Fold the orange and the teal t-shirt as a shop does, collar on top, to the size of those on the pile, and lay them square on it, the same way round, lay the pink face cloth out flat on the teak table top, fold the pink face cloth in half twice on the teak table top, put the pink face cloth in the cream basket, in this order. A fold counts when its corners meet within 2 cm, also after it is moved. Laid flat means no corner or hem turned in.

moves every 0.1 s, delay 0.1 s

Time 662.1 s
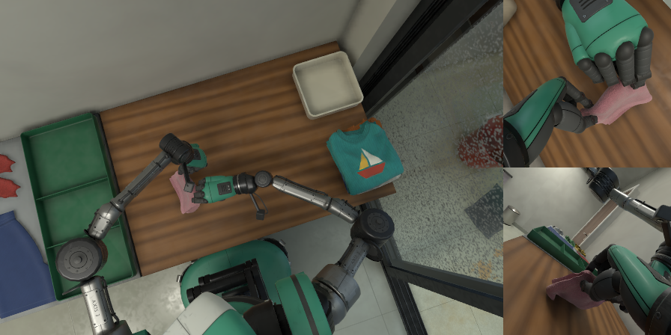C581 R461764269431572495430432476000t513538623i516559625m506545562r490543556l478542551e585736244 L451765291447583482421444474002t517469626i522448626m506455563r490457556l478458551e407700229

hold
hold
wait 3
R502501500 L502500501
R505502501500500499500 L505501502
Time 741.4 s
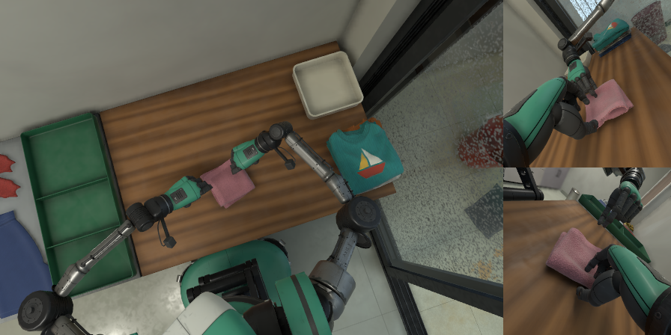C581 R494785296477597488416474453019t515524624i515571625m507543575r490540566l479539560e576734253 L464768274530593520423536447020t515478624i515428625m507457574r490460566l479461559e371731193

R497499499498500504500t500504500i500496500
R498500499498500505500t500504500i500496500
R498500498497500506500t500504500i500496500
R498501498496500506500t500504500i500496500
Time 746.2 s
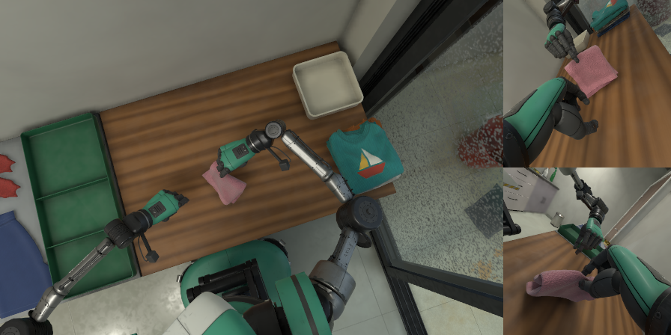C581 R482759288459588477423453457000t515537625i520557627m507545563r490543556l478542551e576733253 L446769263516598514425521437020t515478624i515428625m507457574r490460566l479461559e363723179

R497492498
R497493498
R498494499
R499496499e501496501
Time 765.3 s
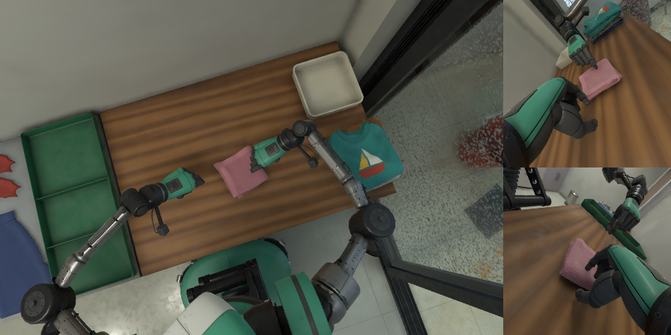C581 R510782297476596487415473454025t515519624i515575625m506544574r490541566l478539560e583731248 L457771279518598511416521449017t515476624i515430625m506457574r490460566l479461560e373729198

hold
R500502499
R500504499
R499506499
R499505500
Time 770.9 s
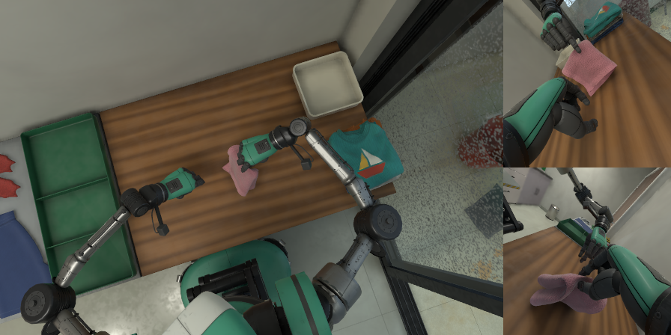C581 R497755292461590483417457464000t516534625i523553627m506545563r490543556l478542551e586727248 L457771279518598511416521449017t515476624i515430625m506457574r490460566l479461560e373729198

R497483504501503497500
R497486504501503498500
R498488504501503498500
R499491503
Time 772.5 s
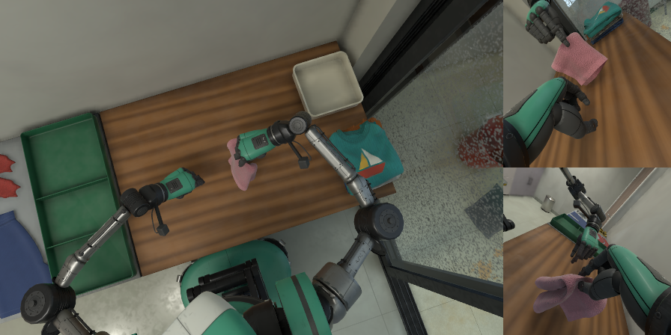C581 R496747295464592487413462468000t516534625i523553626m506545563r490543556l478542551e585724249 L457771279518598511416521449017t515476624i515430625m506457574r490460566l479461560e373729198

hold
hold
hold
hold
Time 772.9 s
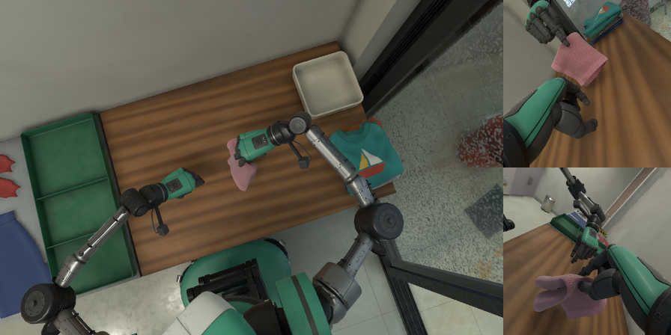C581 R496747295464592487413462468000t516534625i523553626m506545563r490543556l478542551e585724249 L457771279518598511416521449017t515476624i515430625m506457574r490460566l479461560e373729198

hold
hold
hold
hold
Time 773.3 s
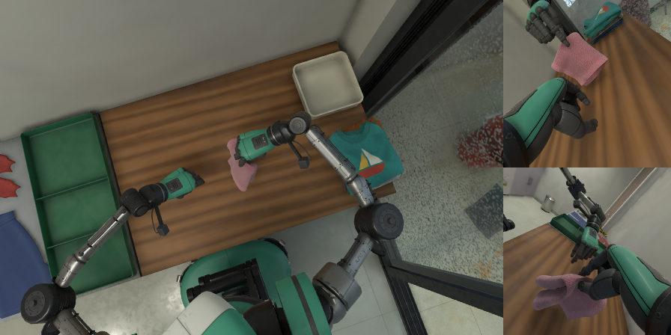C581 R496747295464592487413462468000t516534625i523553626m506545563r490543556l478542551e585724249 L457771279518598511416521449017t515476624i515430625m506457574r490460566l479461560e373729198

hold
hold
R502497502500502499500
R505494506500504499500
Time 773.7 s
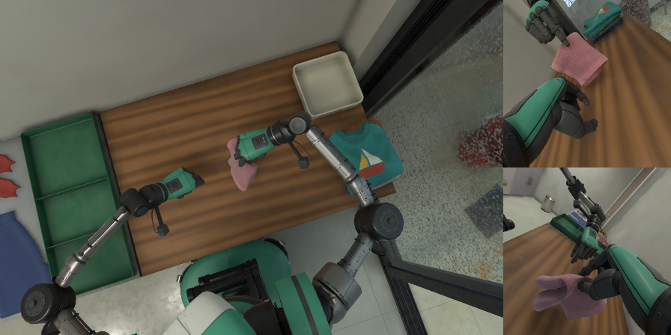C581 R496747295464592487413462468000t516534625i523553626m506545563r490543556l478542551e585724249 L457771279518598511416521449017t515476624i515430625m506457574r490460566l479461560e373729198

R507492508501506500500
R508492509501506500500
R508492510500507500500
R508490511500507500500
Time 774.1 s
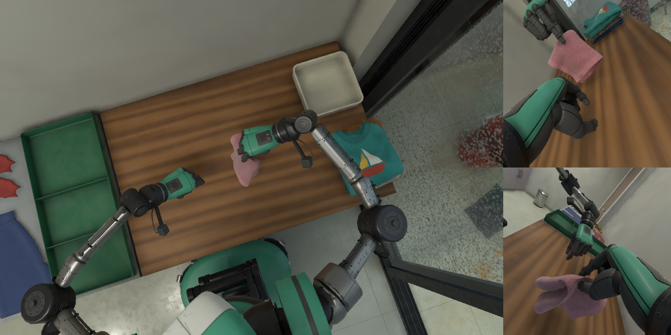C581 R499744298464593490411462475000t515534625i523553626m506545563r490543556l478542551e587723248 L457771279518598511416521449017t515476624i515430625m506457574r490460566l479461560e373729198

R510490512500508500500
R511490513500508500500
R512491515500509500500
R512490516500509500500
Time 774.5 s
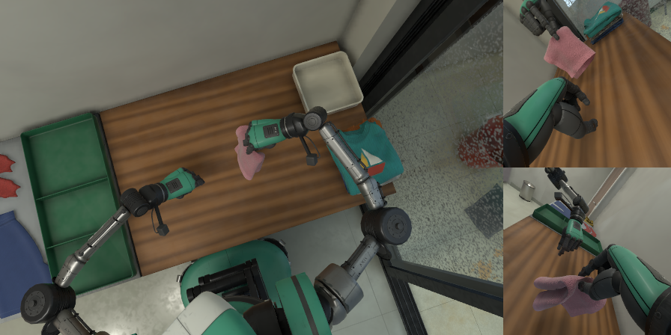C581 R503741303463592493409462485000t515534625i523552626m506545563r490543556l478542551e589721247 L457771279518598511416521449017t515476624i515430625m506457574r490460566l479461560e373729198

R513489517501510500500
R514489517501510500500
R516490518500510500500e504492497
R516491520500511500500
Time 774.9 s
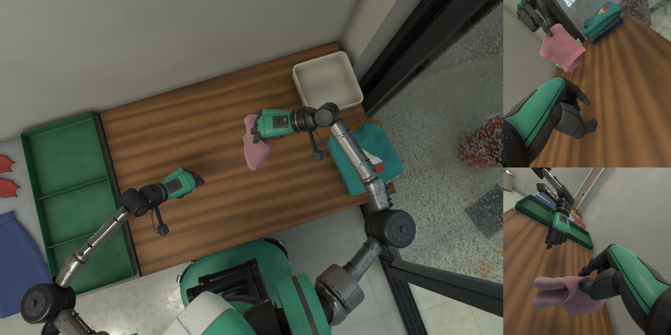C581 R508737311462592499408462497000t514534625i523552626m506545563r490543556l478542551e591719245 L457771279518598511416521449017t515476624i515430625m506457574r490460566l479461560e373729198

R517492521500511499500
R518493522500512499500
R519493524501512500500
R520494525501513500500
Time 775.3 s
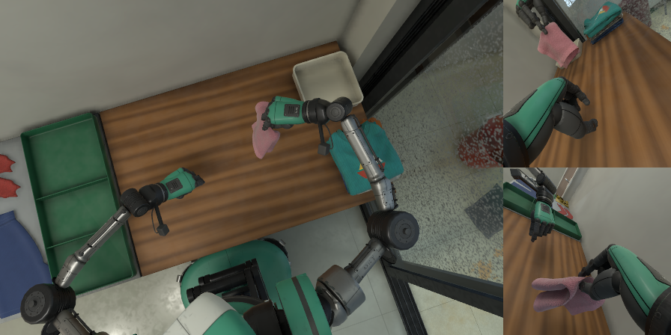C581 R515734320463593505408462512000t513535625i523552626m506545563r490543556l478542551e591717245 L457771279518598511416521449017t515476624i515430625m506457574r490460566l479461560e373729198

R521495527500516500500
R523495529500518500500
R525496532501520499500
R527496535501520499500
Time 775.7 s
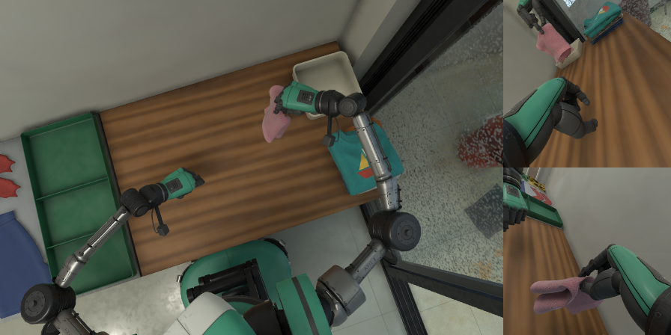C581 R524732331464592513413462532000t512535625i523552626m506545563r490543556l478542551e592716244 L457771279518598511416521449017t515476624i515430625m506457574r490460566l479461560e373729198

R528496536500520499500
R529497537500520500500
R529497538501521500500e495495507
R529498537501521499500e494494508
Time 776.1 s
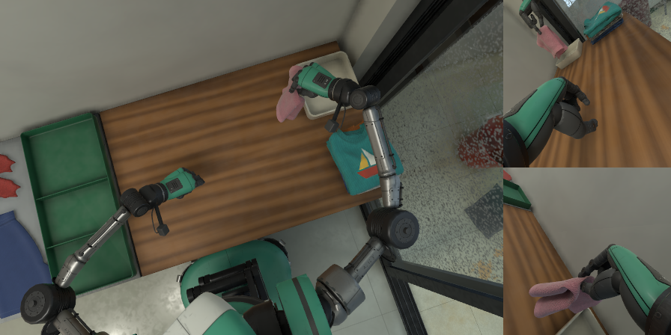C581 R536730346469593522426462555000t511535624i523551626m506545563r490543556l478542551e591715246 L457771279518598511416521449017t515476624i515430625m506457574r490460566l479461560e373729198

R528497535501521499500
R524498531501520499500
R516499520501514499500
R506499508
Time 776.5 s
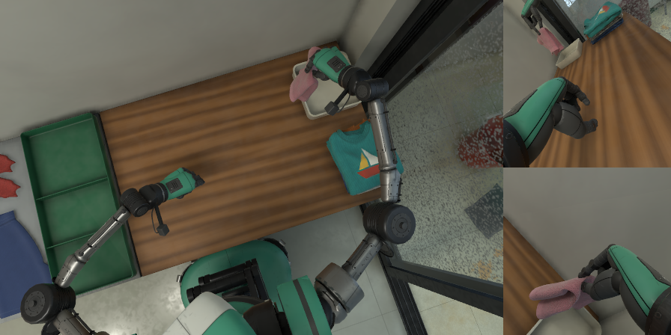C581 R547729360477593530443462573000t510535624i523551626m506545563r490543556l478542551e588713249 L457771279518598511416521449017t515476624i515430625m506457574r490460566l479461560e373729198

Rt506516495
hold
hold
hold
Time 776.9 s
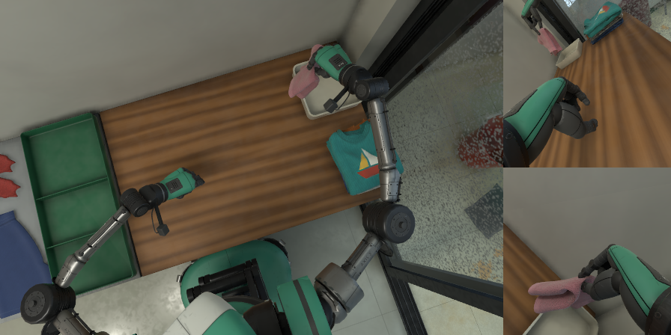C581 R547729361478593531445462574000t510535624i523551626m506545563r490543556l478542551e588713249 L457771279518598511416521449017t515476624i515430625m506457574r490460566l479461560e373729198

hold
R499500500
hold
hold
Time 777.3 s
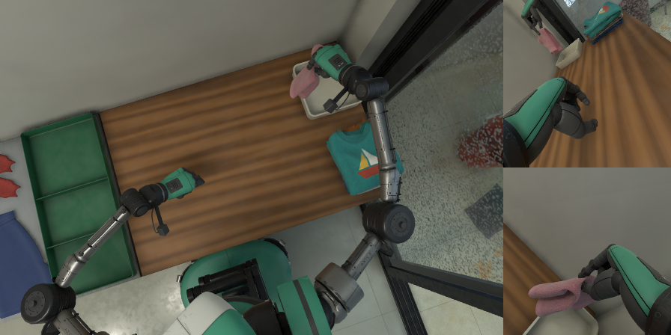C581 R547729361478593531445462574000t510535624i523551626m506545563r490543556l478542551e588713249 L457771279518598511416521449017t515476624i515430625m506457574r490460566l479461560e373729198

hold
hold
R508499509500507500500
R517499519500513500500
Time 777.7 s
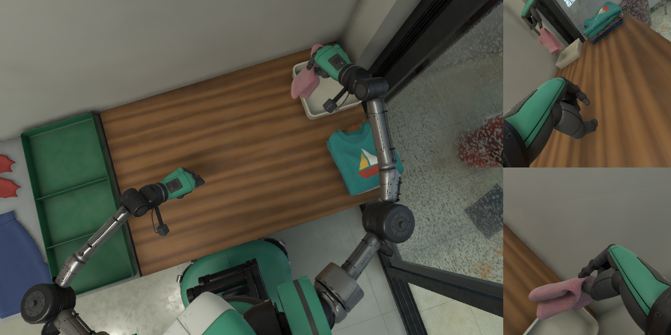C581 R547730361478593531445462575000t510536624i523551626m506545563r490543556l478542551e587713250 L457771279518598511416521449017t515476624i515430625m506457574r490460566l479461560e373729198

R522501524500515500500
R522502523500513500500
R521504521500512500500
R520505520500511499500
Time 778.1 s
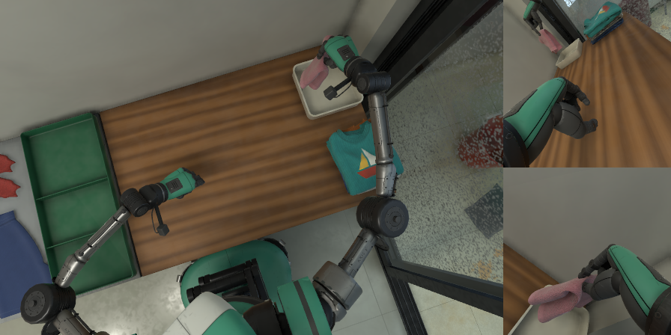C581 R556730371484593534461462584000t509536624i523550626m506545563r490543556l478542551e584713253 L457771279518598511416521449017t515476624i515430625m506457574r490460566l479461560e373729198

R518506518500510499500
R516506515501510499500
R512507512501511500500
R508507508501510500500
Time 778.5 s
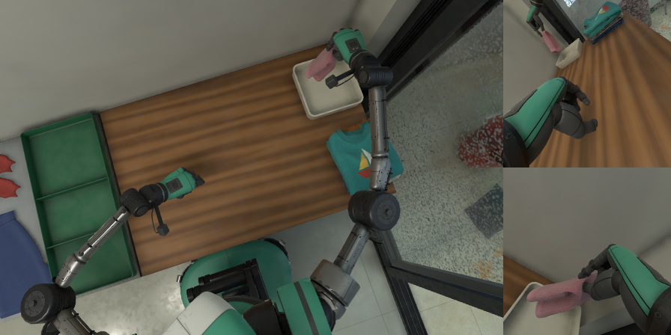C581 R563733378489593536473462589000t508536624i523550626m506545563r490543556l478542551e579712257 L457771279518598511416521449017t515476624i515430625m506457574r490460566l479461560e373729198

R504507505500507500500
R503506502501503499500
R502507501
R502507501501501500500
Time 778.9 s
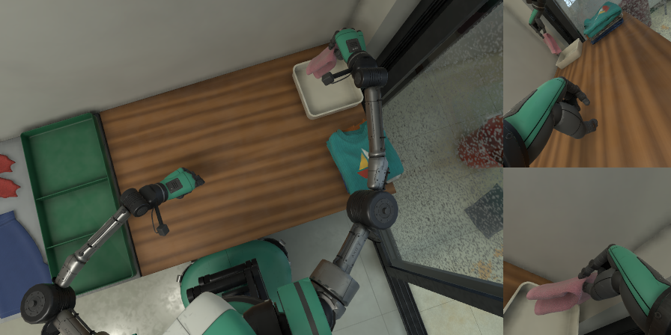C581 R565736380492592537480462590000t508536624i523550626m506545563r490543556l478542551e578713257 L457771279518598511416521449017t515476624i515430625m506457574r490460566l479461560e373729198

R501507501
R501508500
R501508500501500500500
R501508500
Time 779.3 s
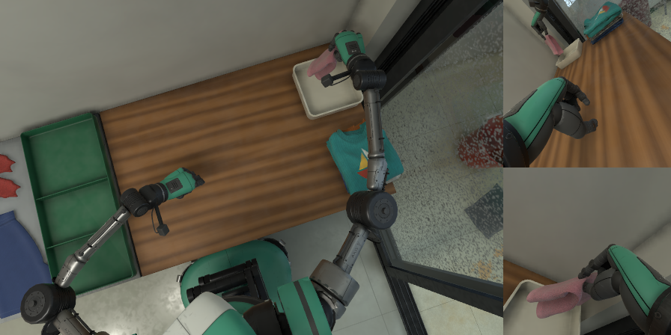C581 R566739380492592538481461590000t508536624i523550626m506545563r490543556l478542551e578714257 L457771279518598511416521449017t515476624i515430625m506457574r490460566l479461560e373729198

R500507500
R500507500501501500500
R500507500
R500507500
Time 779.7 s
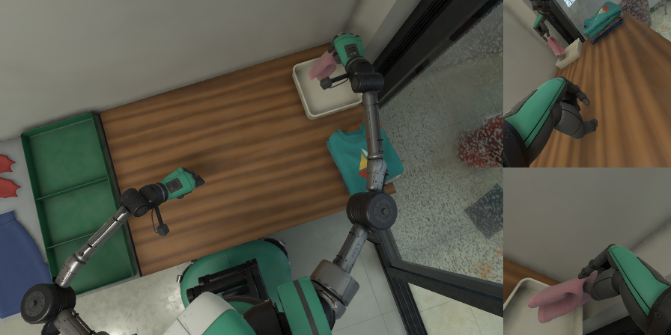C581 R566742380492592539482460590000t508536624i523550626m506545563r490543556l478542551e578716256 L457771279518598511416521449017t515476624i515430625m506457574r490460566l479461560e373729198

R500506500e500500500
R500506500e501499499
R500505500501500500500
R500505499
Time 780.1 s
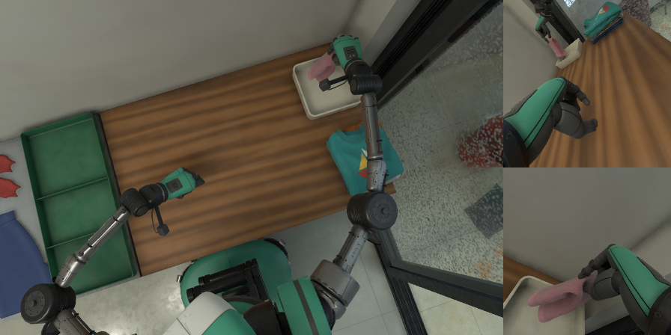C581 R566745380492591540482460590000t508536624i523550626m506545563r490543556l478542551e579716256 L457771279518598511416521449017t515476624i515430625m506457574r490460566l479461560e373729198

hold
hold
R500500500
R500500500
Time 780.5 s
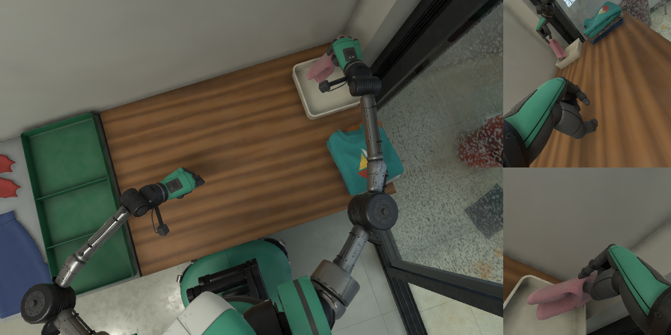C581 R566746380492591540482459589000t508536624i523550626m506545563r490543556l478542551e579717256 L457771279518598511416521449017t515476624i515430625m506457574r490460566l479461560e373729198

hold
hold
hold
hold
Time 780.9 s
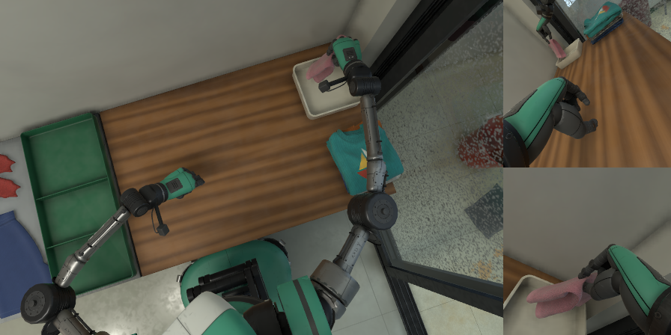C581 R566746380492591540482459589000t508536624i523550626m506545563r490543556l478542551e579717256 L457771279518598511416521449017t515476624i515430625m506457574r490460566l479461560e373729198

hold
hold
hold
hold
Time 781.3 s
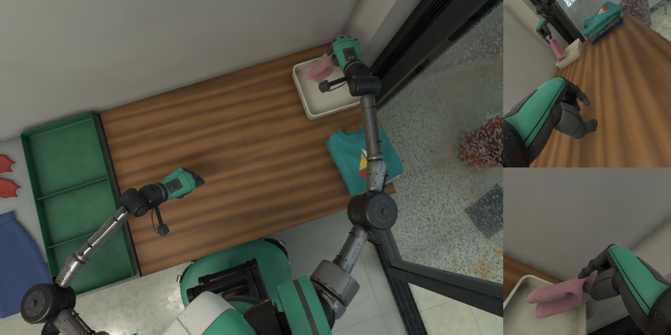C581 R566746380492591540482459589000t508536624i523550626m506545563r490543556l478542551e579717256 L457771279518598511416521449017t515476624i515430625m506457574r490460566l479461560e373729198

hold
hold
R500498499500503500500
R501496498500506500500
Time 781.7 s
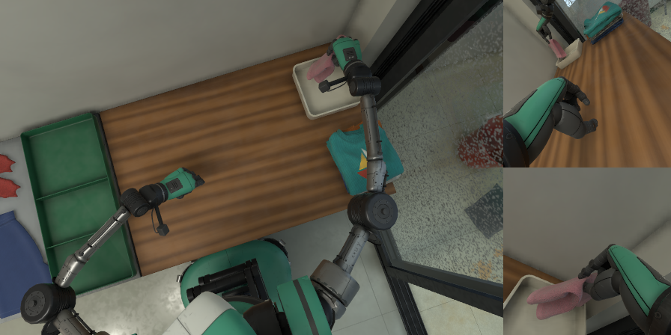C581 R566746380492591540482459589000t508536624i523550626m506545563r490543556l478542551e579717256 L457771279518598511416521449017t515476624i515430625m506457574r490460566l479461560e373729198

R501495497501508501500
R501494496501510501500
R501494496501511501500
R501494496501513501500
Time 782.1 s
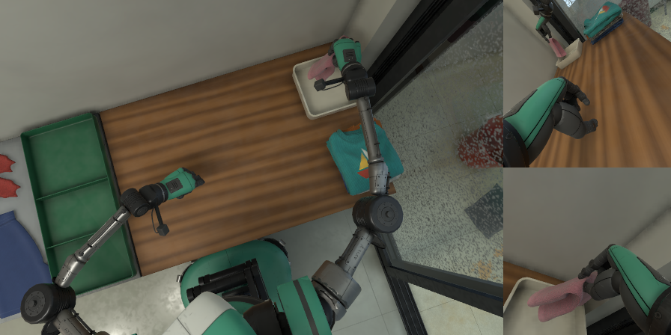C581 R566744379496591542493458591000t508536624i523550626m506545563r490543556l478542551e582716254 L457771279518598511416521449017t515476624i515430625m506457574r490460566l479461560e373729198

R500496497501514501500
R500496497501514501500
R500497498501514501500
R500498499502515502500
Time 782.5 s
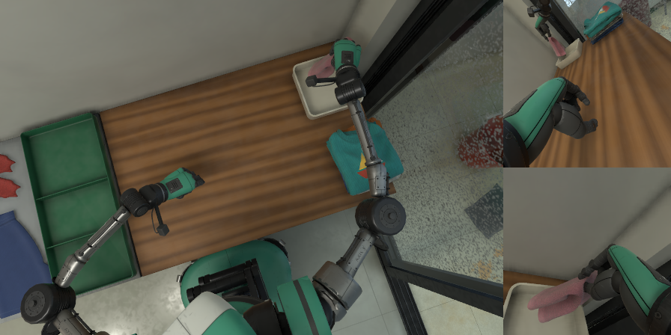C581 R567743378502590543511457590000t507537624i523549625m506545563r490543556l478542551e584716253 L457771279518598511416521449017t515476624i515430625m506457574r490460566l479461560e373729198

R500499500502515503500
R500500500502514503500
R499501500502513503500
R499501500502512502500
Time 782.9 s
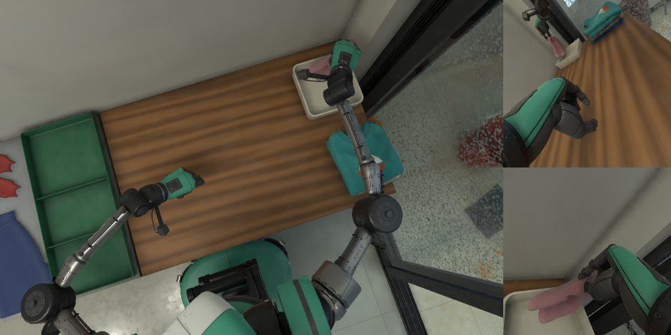C581 R567743378507589544530456585000t507537623i523549625m506545563r490543556l478542551e582717254 L457771279518598511416521449017t515476624i515430625m506457574r490460566l479461560e373729198

R500501501502510502500
R500502501502509502500
R499502501501508502500
R499501501501507501500
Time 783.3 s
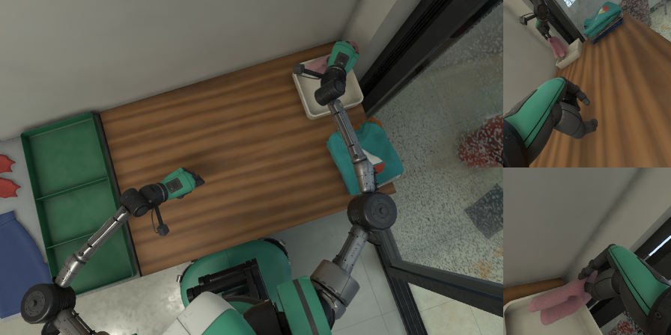C581 R567744379510588545543455578000t506538623i523549625m506545563r490543556l478542551e579718256 L457771279518598511416521449017t515476624i515430625m506457574r490460566l479461560e373729198

R499500500501504501500
hold
Rt510514496
hold
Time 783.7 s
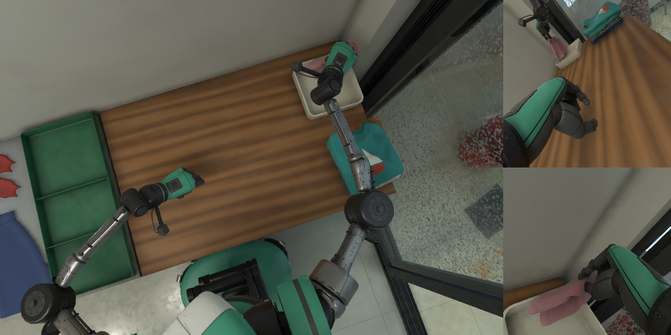C581 R567744379511588546547455576000t506538623i523549625m506545563r490543556l478542551e578718257 L457771279518598511416521449017t515476624i515430625m506457574r490460566l479461560e373729198

hold
hold
hold
hold
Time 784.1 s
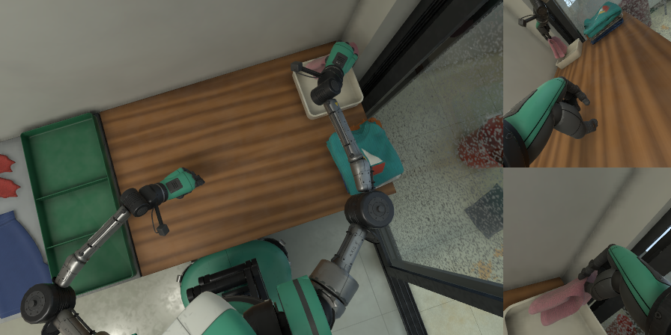C581 R567744379511588546547455576000t506538623i523549625m506545563r490543556l478542551e578718257 L457771279518598511416521449017t515476624i515430625m506457574r490460566l479461560e373729198

hold
hold
hold
hold
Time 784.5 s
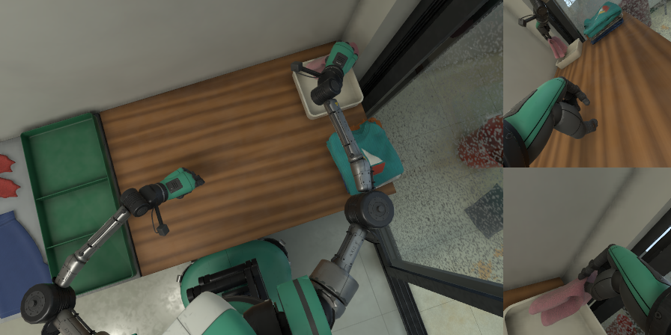C581 R567744379511588546547455576000t506538623i523549625m506545563r490543556l478542551e578718257 L457771279518598511416521449017t515476624i515430625m506457574r490460566l479461560e373729198

hold
hold
hold
R500500500
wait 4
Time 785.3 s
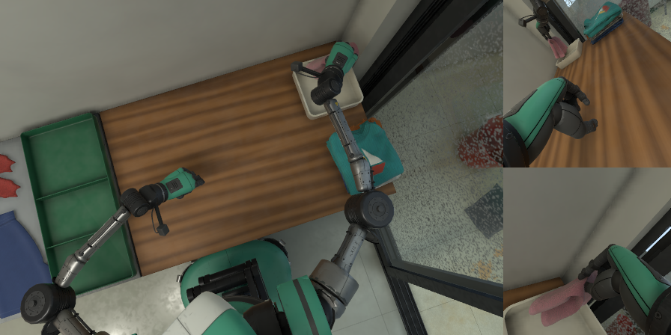C581 R567744379511588546547455576000t506538623i523549625m506545563r490543556l478542551e578718257 L457771279518598511416521449017t515476624i515430625m506457574r490460566l479461560e373729198

hold
hold
hold
hold
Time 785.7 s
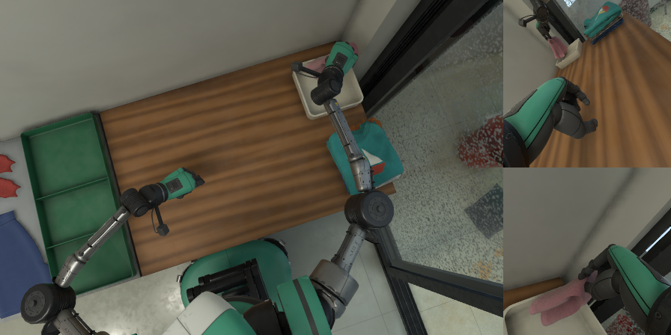C581 R567744379511588546547455576000t506538623i523549625m506545563r490543556l478542551e578718257 L457771279518598511416521449017t515476624i515430625m506457574r490460566l479461560e373729198

R500500501502501501500 L500497499
R500501502503501502500 L499494498500499500500
R499502503505501503500 L499491497500498499500
R499503503506501503500e501500499 L499490497
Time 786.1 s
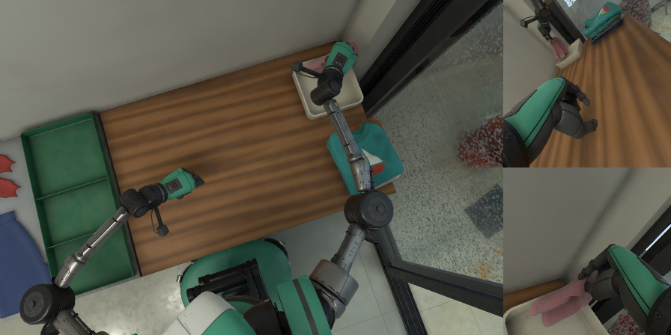C581 R567745379510587548548454574000t506538623i523549625m506545563r490543556l478542551e578719257 L457769278517598511417521449017t515476624i515430625m506457574r490460566l479461560e373729198

R499504502507502503500 L499489496500498500500
R500503501507502504500 L498487495500498500500
R499506501508502504500 L498486494500498500500
R500505501509502504500 L499485494501498500500
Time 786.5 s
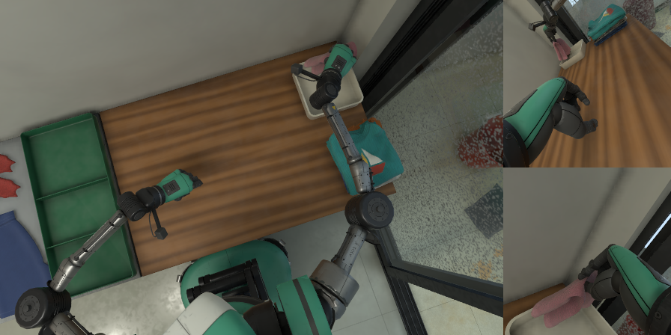C581 R566746381507583556553449568000t506539623i523549625m506545563r490543556l478542551e578720256 L456765276518598512418521446017t515476624i515430625m506457574r490460566l479461560e372727197

R500507500509502504500 L499484494500498500500
R501506499509502505500 L498482494500497499500
R500508497507502505500 L498480493500497499500
R500508495506502504500 L497479493500497500500
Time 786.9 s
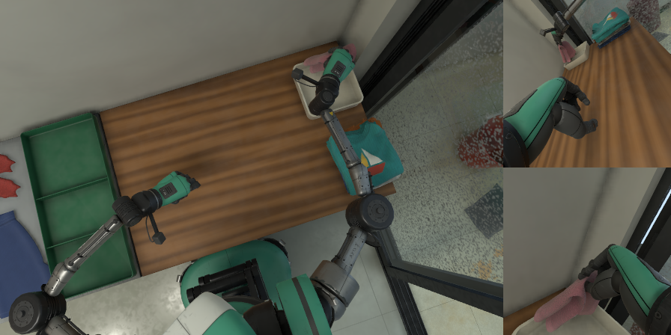C581 R566749381504576565558445560000t506539623i523549625m506545563r490543556l478542551e579723254 L456758274518598513421522443017t515476624i515430625m506457574r490460566l479461560e370724195

R501509494505502503500 L497478492500497500500
R502509492504501503500 L498478493500497499500
R502509490503501502500 L498479492501497499500
R501508488502500501500 L498480492500497500500e495488495
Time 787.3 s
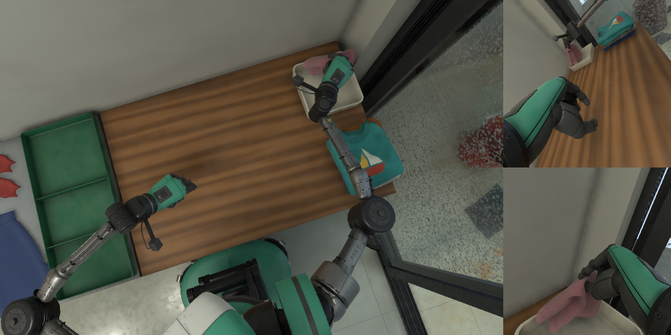C581 R566752379502572570562444556000t506540623i523550625m506545563r490543556l478542551e581725252 L455749271518597514423523440017t515476624i515430625m506457574r490460566l479461560e368721193

R501508487501500501500 L498480493500497500500
R502506488 L498482494500497500500
R501506489 L498484495
R501506490499500499500 L499486495500498500500
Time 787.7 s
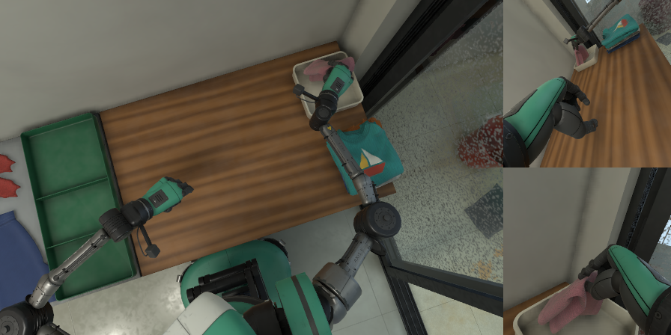C581 R567756374501571571562444555000t506540622i523550626m506545563r490543556l478542551e585726249 L454742269518597515426523437017t515476624i515430625m506457574r490460566l479461560e366717191

R500506491498500499500 L499487496500498499500
R501504493 L498489496
R500503494498500500500 L498491497500499500500
R500503495 L499493497500499500500
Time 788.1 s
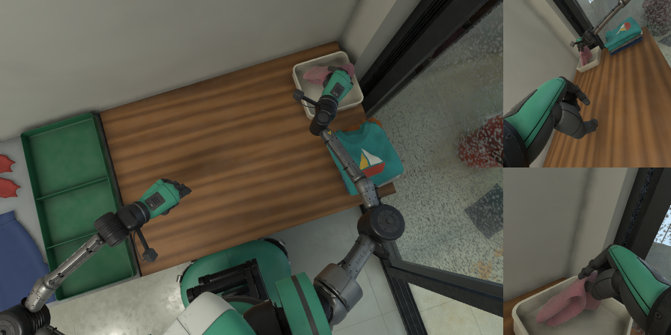C581 R567758371502572569562445556000t506540622i523550626m506545563r490543556l478542551e587725247 L453737267518597516427524436017t515476624i515430625m506457574r490460566l479461560e365715189

R500502496 L500496498500499500500
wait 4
R500499500
hold
R500498500
hold
